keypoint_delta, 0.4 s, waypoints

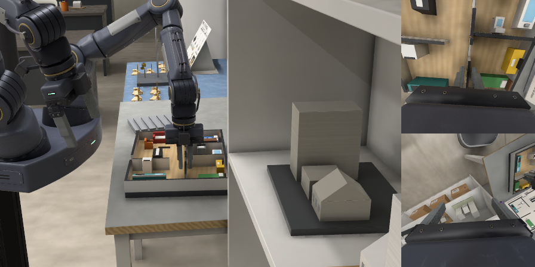R -252 370 1118, 23 96 15, 24 -21 95, 110. L -58 642 1560, 0 100 0, 100 0 2, 16. Base. Camera 709, -1 33 94, 100 2 0

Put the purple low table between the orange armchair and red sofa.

R500500500500500500500500500 L503431535499501506500501496 B500500500
